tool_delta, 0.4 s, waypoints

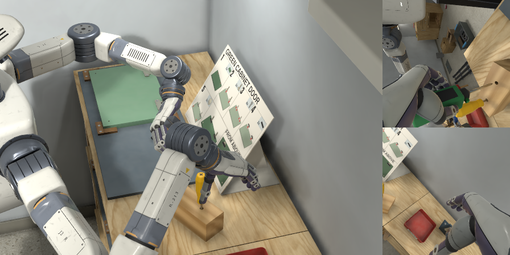R 73 982 1032, 0 100 0, 86 0 51, 96, tips 15 -12 123, 21 106 124, 4 106 125, -13 107 122, -28 104 102. L -45 1101 1314, 47 67 -57, 81 -8 58, 36, tips 18 -20 124, 20 -72 126, 4 -69 125, -12 -67 121, -28 -65 109. Base. Camera 1328, 0 61 79, 100 0 0

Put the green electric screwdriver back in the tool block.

R500500500 L518498517502500504485t498468490i501519495m501509497r500504499l500500500 B500500500
